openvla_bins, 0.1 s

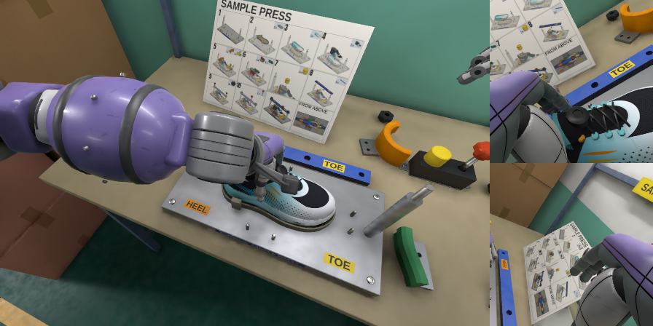R 309 -68 267, -20 32 93, -54 -83 17, 89, tips 15 -5 124, 21 98 125, 4 98 125, -12 100 122. L 49 27 454, 11 61 79, -39 75 -53, 79, tips 15 0 124, 21 -93 125, 4 -94 126, -13 -94 122. Base. Head 0 54. Camera 495, 0 -58 -81

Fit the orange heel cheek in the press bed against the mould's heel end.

128 128 128 128 128 128 236 128 128 128 128 128 128 128 128 128 128 128 128 128 121 118 128 128 128 208 128 128 128 128 128 128 128 128 128 128 128 128 128 128 128 128 128
